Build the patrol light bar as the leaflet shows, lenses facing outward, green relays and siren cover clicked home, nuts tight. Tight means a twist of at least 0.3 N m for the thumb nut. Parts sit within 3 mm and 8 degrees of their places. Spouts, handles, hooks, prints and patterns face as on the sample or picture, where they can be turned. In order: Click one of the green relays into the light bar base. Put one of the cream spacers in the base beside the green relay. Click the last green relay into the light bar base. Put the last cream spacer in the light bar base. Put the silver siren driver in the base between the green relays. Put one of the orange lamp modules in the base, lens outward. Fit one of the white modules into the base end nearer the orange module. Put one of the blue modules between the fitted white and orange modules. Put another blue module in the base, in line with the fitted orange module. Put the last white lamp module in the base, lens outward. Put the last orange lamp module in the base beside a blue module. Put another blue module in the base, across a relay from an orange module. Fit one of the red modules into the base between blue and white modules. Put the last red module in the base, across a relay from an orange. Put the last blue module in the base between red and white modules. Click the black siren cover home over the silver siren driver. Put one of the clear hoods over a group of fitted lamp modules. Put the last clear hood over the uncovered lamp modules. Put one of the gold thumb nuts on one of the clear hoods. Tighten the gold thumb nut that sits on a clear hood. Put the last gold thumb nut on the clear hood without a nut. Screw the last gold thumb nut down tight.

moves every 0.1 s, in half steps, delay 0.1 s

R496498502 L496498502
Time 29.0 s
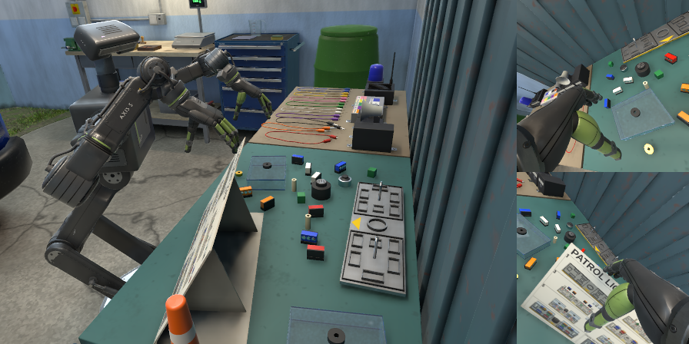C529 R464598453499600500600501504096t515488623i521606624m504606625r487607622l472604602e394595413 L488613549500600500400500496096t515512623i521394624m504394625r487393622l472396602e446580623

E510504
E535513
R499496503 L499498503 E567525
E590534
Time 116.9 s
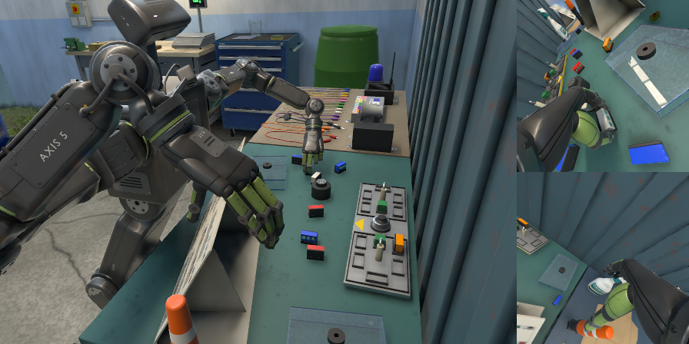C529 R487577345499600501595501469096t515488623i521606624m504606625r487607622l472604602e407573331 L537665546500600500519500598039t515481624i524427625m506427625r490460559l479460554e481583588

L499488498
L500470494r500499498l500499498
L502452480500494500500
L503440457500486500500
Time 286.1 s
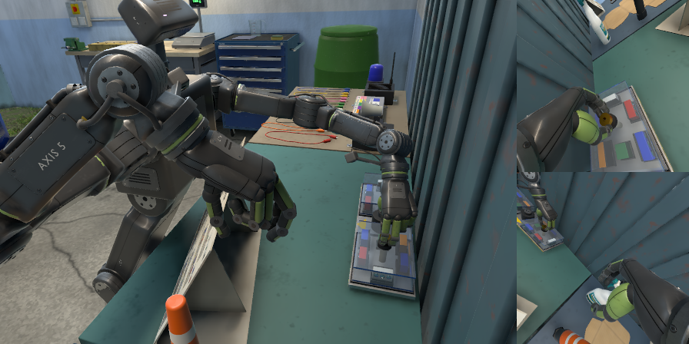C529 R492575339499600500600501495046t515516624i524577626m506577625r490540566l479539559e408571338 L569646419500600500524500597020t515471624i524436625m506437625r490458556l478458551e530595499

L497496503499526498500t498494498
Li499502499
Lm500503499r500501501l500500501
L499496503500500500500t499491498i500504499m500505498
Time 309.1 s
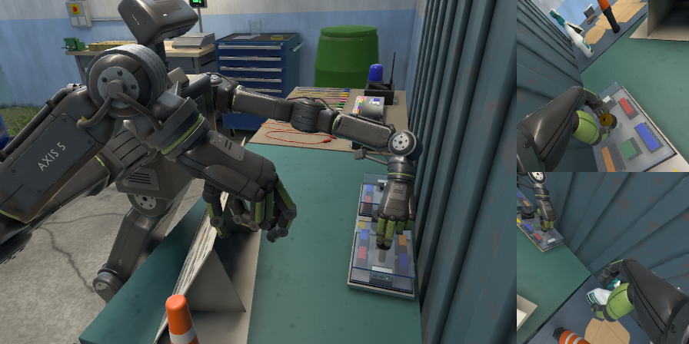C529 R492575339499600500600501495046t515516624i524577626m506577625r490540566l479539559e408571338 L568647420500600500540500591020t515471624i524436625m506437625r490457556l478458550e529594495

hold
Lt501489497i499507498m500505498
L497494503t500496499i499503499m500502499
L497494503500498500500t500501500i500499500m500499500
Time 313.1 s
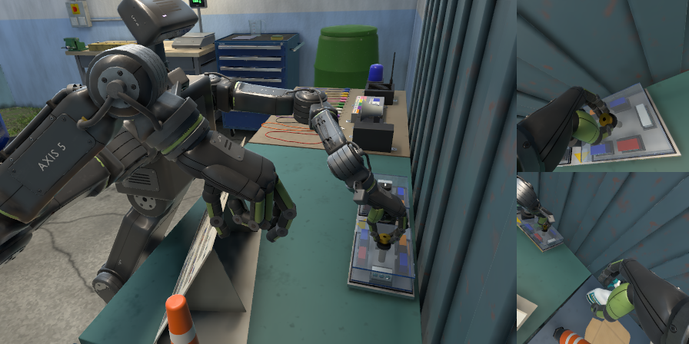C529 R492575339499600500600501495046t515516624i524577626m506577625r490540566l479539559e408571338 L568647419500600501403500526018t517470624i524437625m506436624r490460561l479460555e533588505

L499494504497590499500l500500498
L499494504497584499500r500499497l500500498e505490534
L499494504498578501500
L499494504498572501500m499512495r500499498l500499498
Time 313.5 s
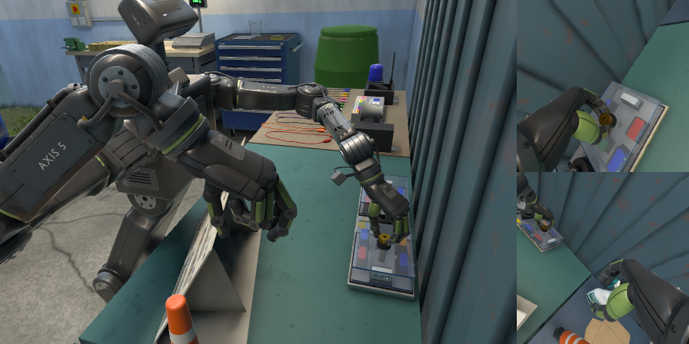C529 R492575339499600500600501495046t515516624i524577626m506577625r490540566l479539559e408571338 L568647420500600501441499581018t516469624i524437625m507435625r490460558l479460553e534587514

L499494504498570501500
L501494502498570501500
L501494502498570501500r500499499
L499494503497570499500
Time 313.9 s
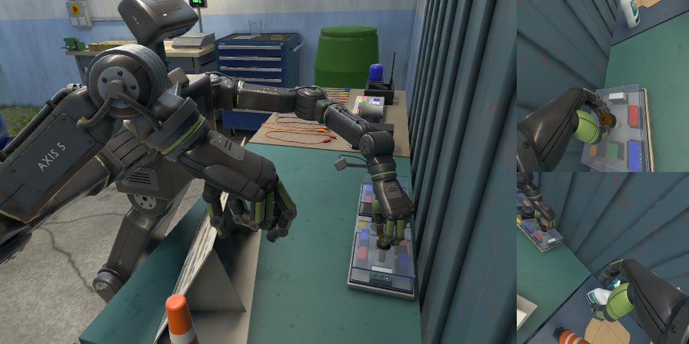C529 R492575339499600500600501495046t515516624i524577626m506577625r490540566l479539559e408571338 L568647420500600501490499599018t516469624i524437625m506435625r490459557l478459551e533593510

L501494502499568498500
L501494502500564500500t500478492r499498499
L499494503498542501500
L497494503498516501500
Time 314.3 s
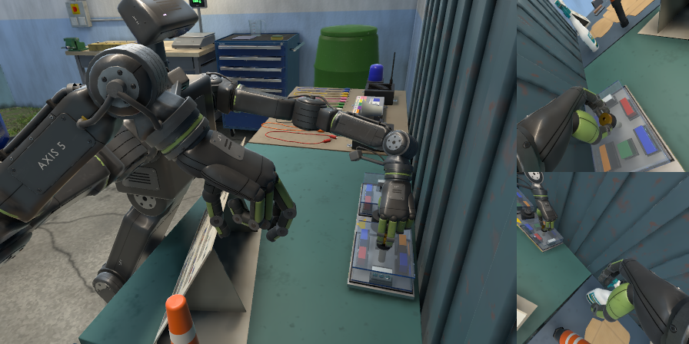C529 R492575339499600500600501495046t515516624i524577626m506577625r490540566l479539559e408571338 L568647420500600500537500593018t516469624i524437625m506436625r490457556l478459551e529594495

L497494503499504498500
hold
hold
L499492503t500482494i498510497m500510496
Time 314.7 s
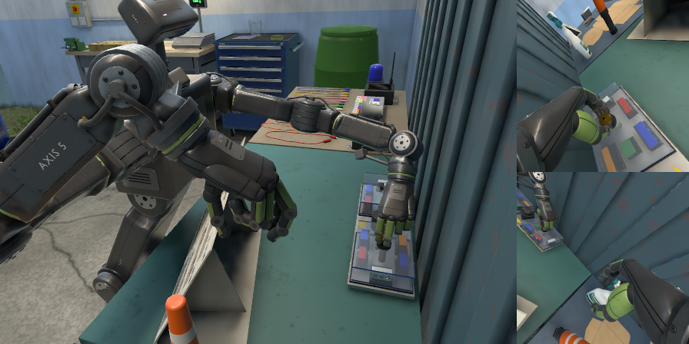C529 R492575340499600500600501495046t515516624i524577626m506577625r490540566l479539559e408571338 L568647420500600500541500591018t516469624i524437625m506436625r490457556l478459551e529594495

L499492503500496500500t500492498i499504499m500504499
L499492503500478500500t500501500i500499500m500499500
L499492503500458500500t500502500i500497500m500497500e516498556
L499494504500440500500t500504500i500495500m500495500
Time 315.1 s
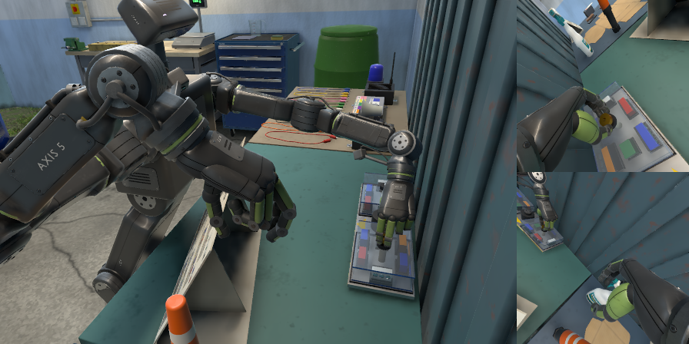C529 R492575339499600500600501495046t515516624i524577626m506577625r490540566l479539559e408571338 L568647420500600500530500595021t515472624i524436625m506434625r490457556l478459551e531594502

L497496505500428500500t500505500i500494500m500495500r500502504l500501502
L497498503500424500500i499495500m500497500l501502505
L496498501501428502500i499497500r500502507l500501504
L496500501499430503500i499500500r500500504
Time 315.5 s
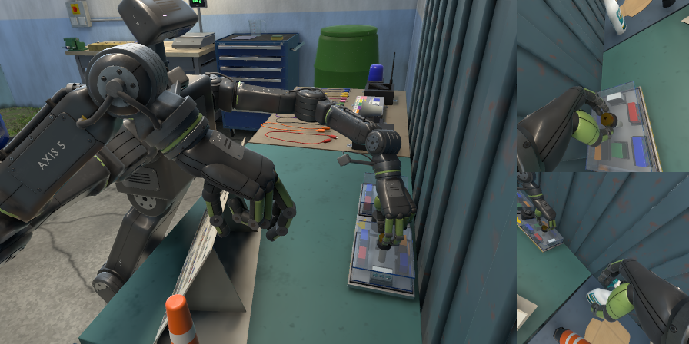C529 R492575340500600500600501495046t515516624i524577626m506577625r490540566l479539559e408571338 L568646420501600501478499597032t515476624i524429625m506429625r490459559l478460554e534589513

L496500501498428501500r500500504l500500502e501498502
L499498503500422500500
L499498504501418502500r500500502
L501496502500410500500r500500502l501500502
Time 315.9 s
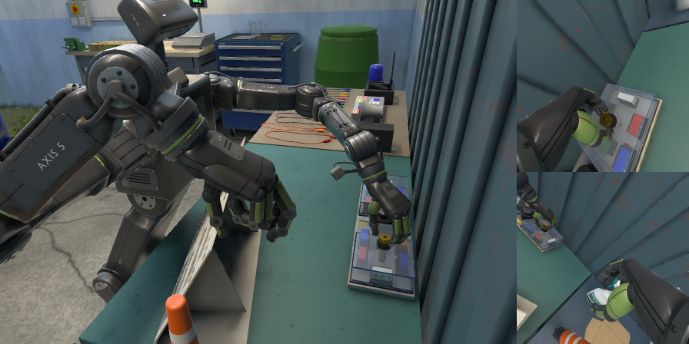C529 R492575339499600500600501495046t515516624i524577626m506577625r490540566l479539559e408571338 L568646420500600501429499571032t515477624i523430625m506430625r490459564l478460557e534588512

L498500501500402500500
L498500501500400500500r500501501
L499498503502398499500r500501501l500501501
L499498503503398501500e464506396
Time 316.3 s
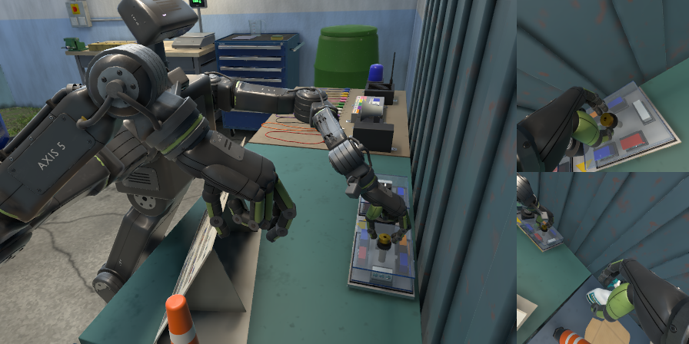C529 R492575339499600500600501495046t515516624i524577626m506577625r490540566l479539559e408571338 L568646420500600500400500505032t515477624i523430625m506430625r490460566l479460559e530590496

L499500503501400502500
L497500503500414500500
L495502504503426501500
L497500505503450501500
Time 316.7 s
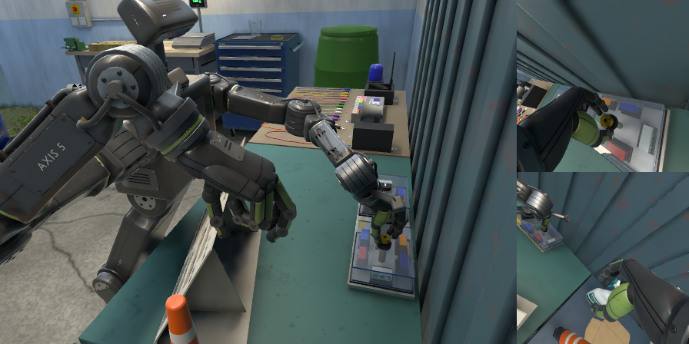C529 R492575339499600500600501495046t515516624i524577626m506577625r490540566l479539559e408571338 L568646419500600500420500440032t515477624i523430625m506430625r490460566l478461559e520591475

L496498506500478500500
hold
hold
Lt500499500i500501500m500501500
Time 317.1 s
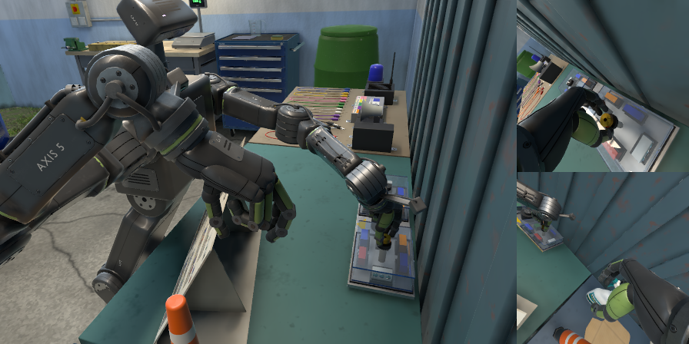C529 R492575339499600500600501495046t515516624i524577626m506577625r490540566l479539559e408571338 L568646420500600500431500427032t515477624i523430625m506430625r490460566l478461559e517591471

L498500501t500495500i500505500m500505500
hold
L498500501500502500500t500496500i500505500m500505500
L499498504500508500500t500496500i500505500m500505500
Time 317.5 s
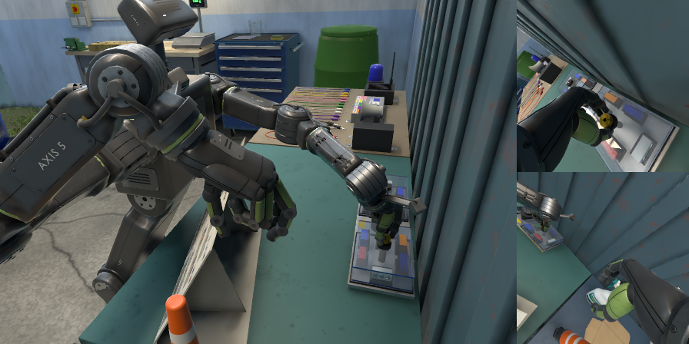C529 R492575339499600500600501495046t515516624i524577626m506577625r490540566l479539559e408571338 L568647419500600500431500428024t515473624i523434625m506434625r490460566l478461559e517591471

L499498504500524500500t500496499i500502499m500502499
L499498504500544500500t501486496i499506498m500505497r500499498l501499498e536494551
L497498505498568501500t502477492i499510496m500508496r500500497
L499496504497586499500t502476491i499511496m500510496l501499497
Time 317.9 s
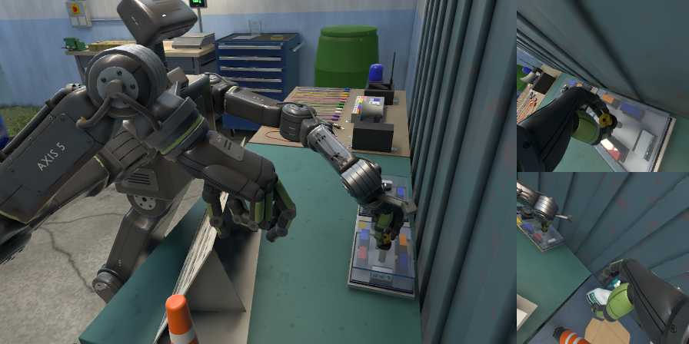C529 R492575339499600500600501495046t515516624i524577626m506577625r490540566l479539559e408571338 L568647419500600501415500447020t516471624i523436625m506436624r490460565l479461558e525590482

L499494504497596499500t502476491i499512496m500510496r500500497
L499494504500600500500r500500497l501500498e532490592
L501494504500600500500t501477492i498512496r500500497l500500498
L501494502498598501500r500500497l500500498
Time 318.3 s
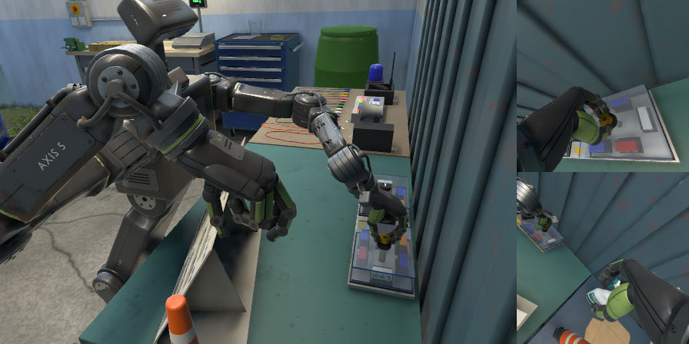C529 R492575340499600500600501495046t515516624i524577626m506577625r490540566l479539559e408571338 L568647420500600501401500517018t517470624i525436625m506437624r490460562l479460556e532589503

L499494503498594501500e510498562
L499494503497588499500r500499497l500499498e506490544
L499492503497582499500
L499492503498576501500
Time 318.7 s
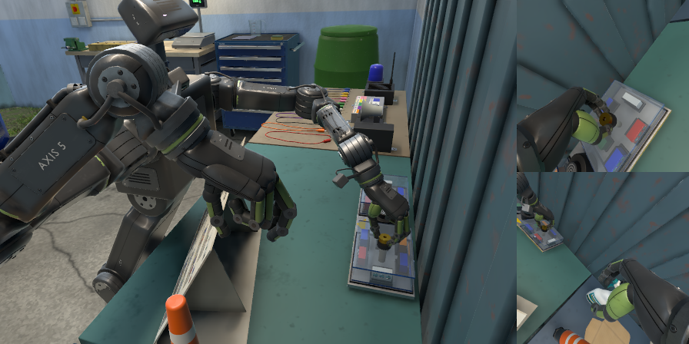C529 R492575339499600500600501495046t515516624i524577626m506577625r490540566l479539559e408571338 L568647420500600501435499576018t516469624i525436625m506436624r490459559l478459553e534589513

L499492503498574501500i497513496r500499498l500499498
L499492503496572501500
L499492503498572501500
L499492503497572499500i498514496r499499499
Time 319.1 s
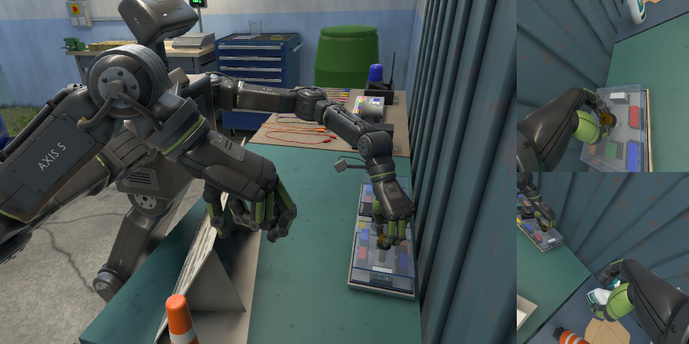C529 R492575339499600500600501495046t515516624i524577626m506577625r490540566l479539559e407571338 L568647420499600501485499599018t516469624i524435625m506436625r490458556l478458551e533594510

L499494503497568499500
L499494503499562498500
L498494501499552498500
L496494501500530500500
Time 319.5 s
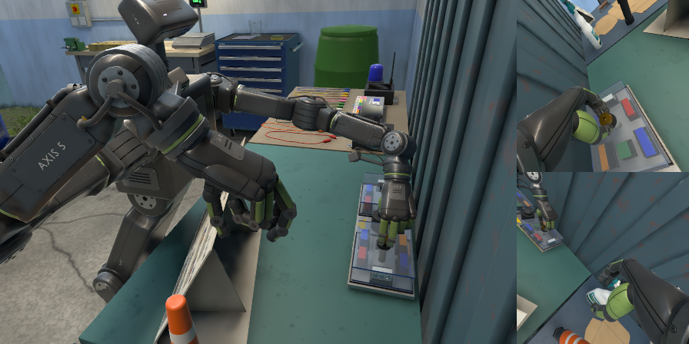C529 R492575339499600500600501495046t515516624i524577626m506577625r490540566l479539559e407571338 L568647420500600501533499594018t516469624i524436625m506436625r489458556l478458551e529594496

L497492503
L497492503499502498500
hold
Lt500478492i498513496r500499500
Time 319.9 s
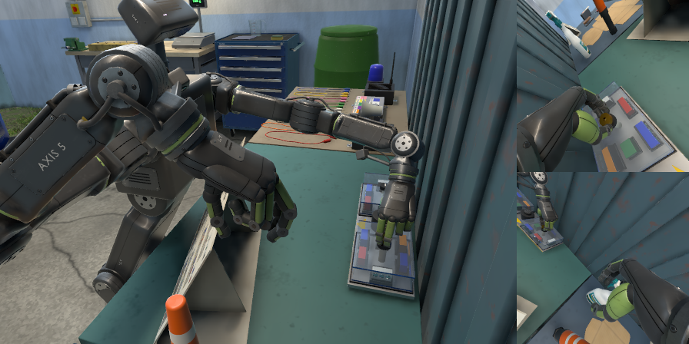C529 R492575339499600500600501495046t515516624i524577626m506577625r490540566l479539559e408571338 L568647420500600500541500591018t516470624i524436625m506437625r489458556l478458551e529594494

Lt500485496i498508498m500506498
Lt500497499i500502499m500502499r500500499
L497492503500494500500t500501500i500499500m500499500r500501500
L499492503500476500500t500503500i500496500m500496500
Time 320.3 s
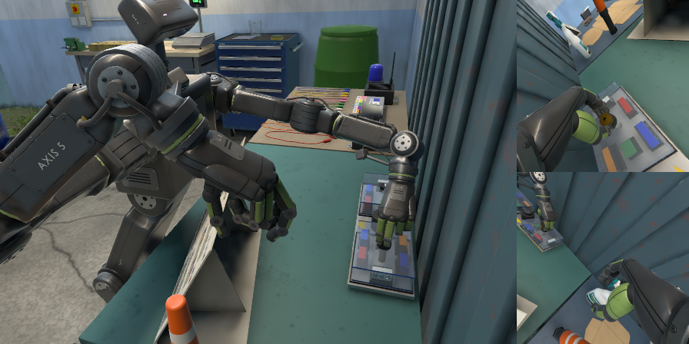C529 R492575339499600500600501495046t515516624i524577626m506577625r490540566l479539559e407571338 L568647419500600500539500592021t516472624i524435625m506436625r490458556l478458551e529594494

L499494504500456500500t500504500i500494500m500494500r500500501l500500501e516502562
L496498506500438500500t499504500r500502503l500501504
L496498506500426500500i500497500r500501506l500501503
L497498503498424501500r500501504l501502505
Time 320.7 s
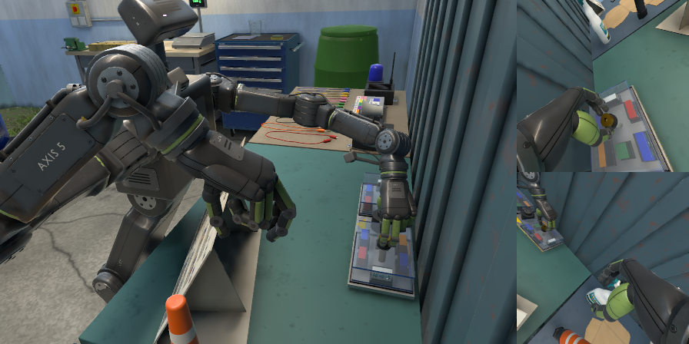C529 R492575340499600500600501495046t515516624i524577626m506577625r490540566l479539559e408571338 L568646420501600501497499600031t516477624i524429625m506430625r490460559l478459554e533593510

L498500501498428501500r500500503l500500503
L498500501499430503500m500499500r500500502l500500503e503490510
L496498501501426502500r500500502l500500502e497522497
L499498504500420500500r500500502e494534487
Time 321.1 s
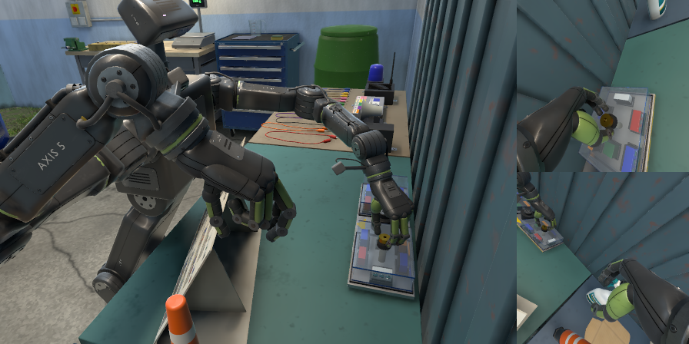C529 R492575339499600500600501495046t515516624i524577626m506577625r490540566l479539559e408571338 L568646419500600501445499584033t515477624i524429625m506430625r490460563l478460557e533592514

L501498504500414500500r500500502l501500501
L501498502500410500500r500500502l501500501
L498498501500406500500r500500502
L499500503500404500500l500501501
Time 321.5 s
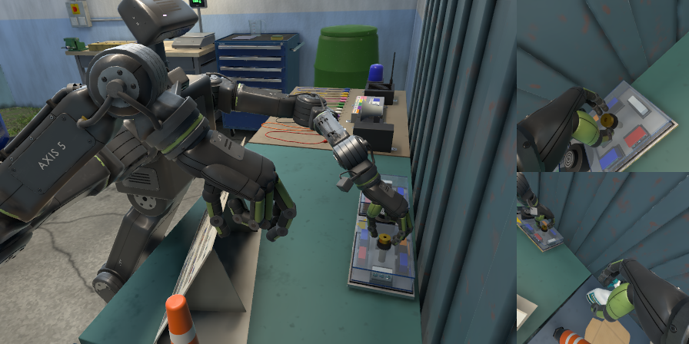C529 R492575339499600500600501495046t515516624i524577626m506577625r490540566l479539559e408571338 L568646419500600499405500531033t515477624i524429625m506429625r490460565l479460559e532595505

L499500503501410502500l500501501e479496416
L499498503503420501500
L497496503502444499500e479490437
hold
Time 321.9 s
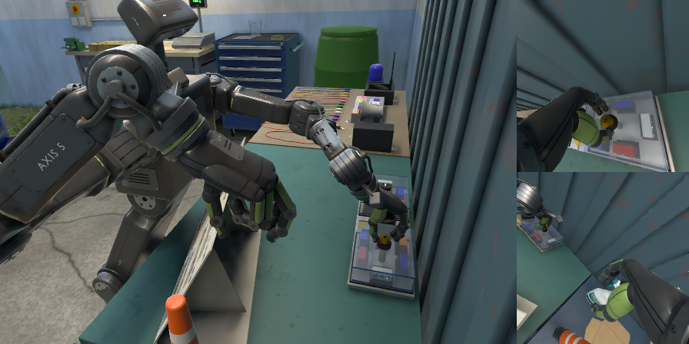C529 R492575339499600500600501495046t515516624i524577626m506577625r490540566l479539559e408571338 L568646419500600500403500475033t515477624i524429625m506429625r490460566l478461560e527594490

hold
hold
hold
L499502503t500495500i500506500m500504500
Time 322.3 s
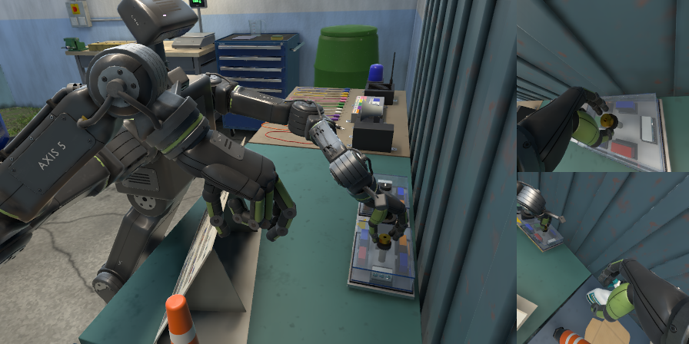C529 R492575340499600500600501495046t515516624i524577626m506577625r490540566l479539559e408571338 L568646420500600500404500473033t515477624i524429625m506429625r490460566l478461560e527594489

L498502501
Lt500495500i499506500m500504500
L499498503500506500500t500496500i499505500m500504500
L499498504500522500500t500501500m500504500
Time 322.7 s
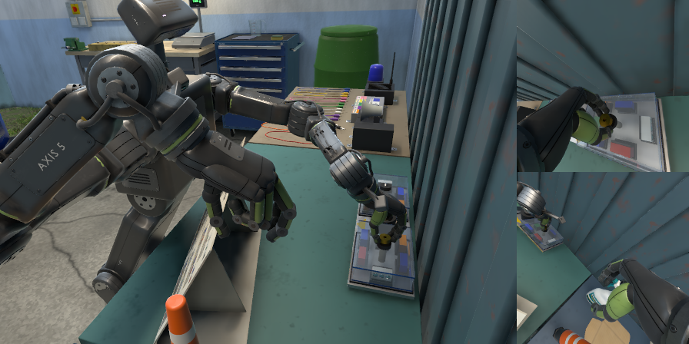C529 R492575339499600500600501495046t515516624i524577626m506577625r490540566l479539559e408571338 L568647419500600500403500475023t515473625i524435626m506434625r490460566l478461560e527594490

L499498504500542500500t500500499i500502499m500502500
L497498503500566500500t500490497i500505498m500503499r500500499l501500499
L497498503498584501500t501479494i499509497m499506497r500500497l501500497e521496571
L497498503498592501500t501473491i498512496m499509496
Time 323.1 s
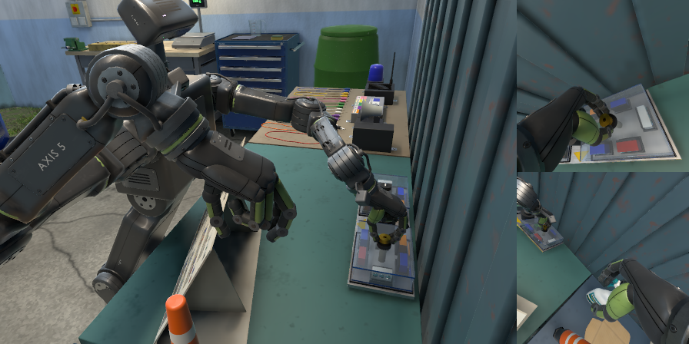C529 R492575339499600500600501495046t515516624i524577626m506577625r490540566l479539559e408571338 L568647419500600500402500521019t516471624i524437625m506436625r490460565l479461559e531594502

L499496504498592501500t501475492i498512496r500500497l501500497
L499496504497588499500i498513496m500510496r500500497l501499497
L499496503497584499500e506486532
L501496502500578500500t500477492r500500497l500500498
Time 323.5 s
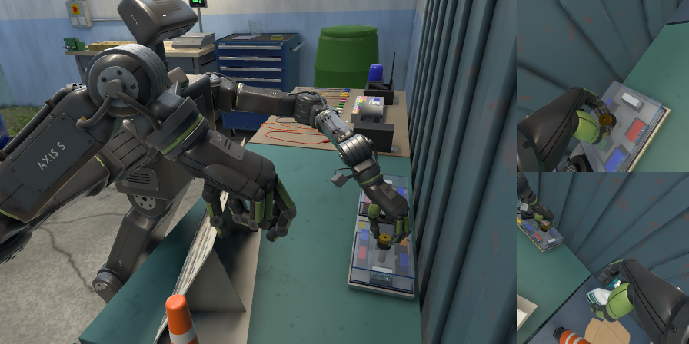C529 R492575340499600500600501495046t515516624i524577626m506577625r490540566l479539559e408571338 L568647419500600500437500578018t516469624i524437625m506436625r490460561l479460555e533593513

L501496502498574501500t500478492r500499497l500500498
L499496503498574501500
L499496503497574499500t500480493i498511496m500509496r500499498l500499498
L501496502497574499500r500499498
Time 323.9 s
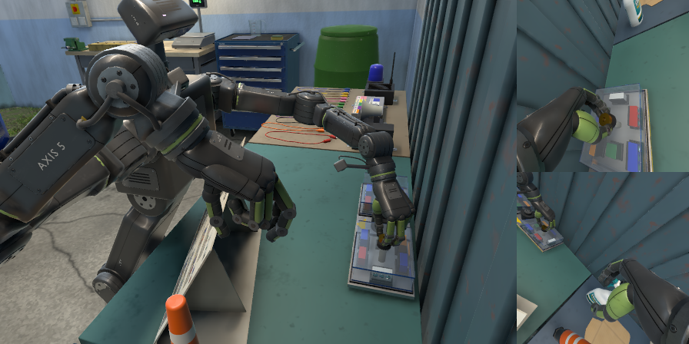C529 R492575339499600500600501495046t515516624i524577626m506577625r490540566l479539559e408571338 L568647420500600500488500599018t516470624i524437625m506436625r490459558l479460553e533596511

L499496503499572498500t500481493
L501496502499568498500i498511497r500499499l500499499
L501496502500556500500
L499494503499532498500t500478492i498512496r499499499
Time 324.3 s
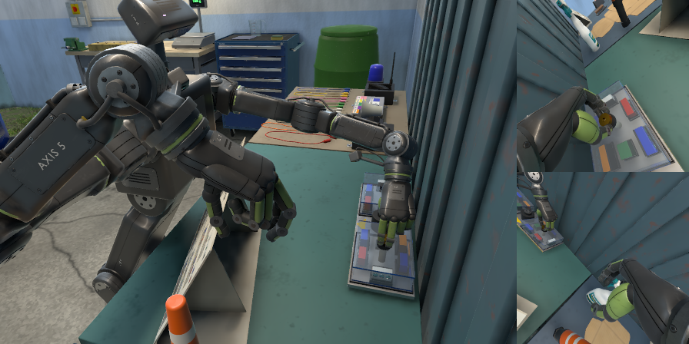C529 R492575339499600500600501495046t515516624i524577626m506577625r490540566l479539559e408571338 L568647420500600500536500593018t516470624i524437626m506436625r490458557l478459551e529595496

hold
L497496503500502500500
hold
hold
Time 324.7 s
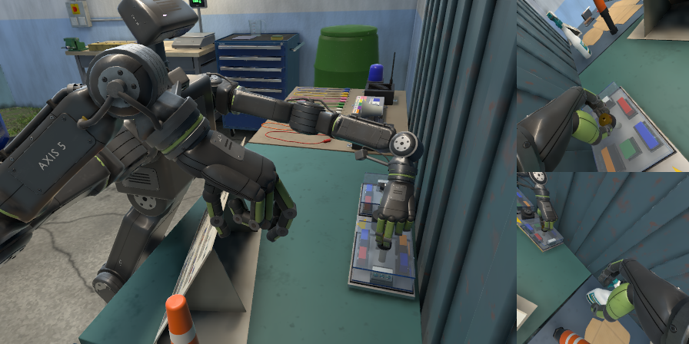C529 R492575340499600500600501495046t515516624i524577626m506577625r490540566l479539559e408571338 L568647420500600500541500591018t515470624i524438625m506436625r490458556l478458551e529595494

hold
L499494503499500498500t500480494i498510497r500499500
L499492503499496498500t500491498i499504499m500504499
L499494503499478498500t500501500i500499500m500499500r500501500
L499494503500458500500t500502500i500498500m500497500r500501500e513508559
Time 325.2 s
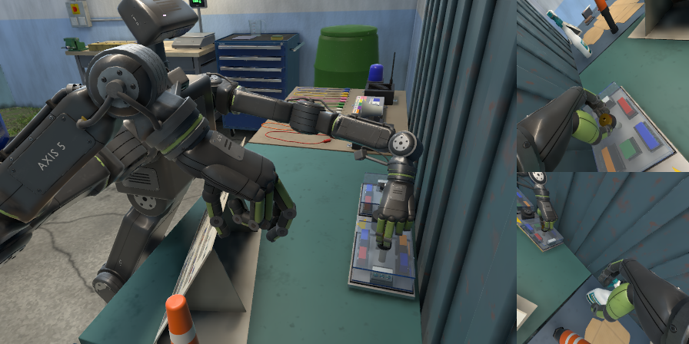C529 R492575339499600500600501495046t515516624i524577626m506577625r490540566l479539559e408571338 L568647419501600500534500594020t515472624i524437626m507435625r490457556l478458551e530596498

L499494504500440500500t500504500i500496500m500495500
L499496503500428500500t500505500i500493500m500494500r500501502l500501502
L497498503498424501500t500504500i500493499m500497500r500501506l501502505e511482553
L497498503498426501500t500502500l500501504
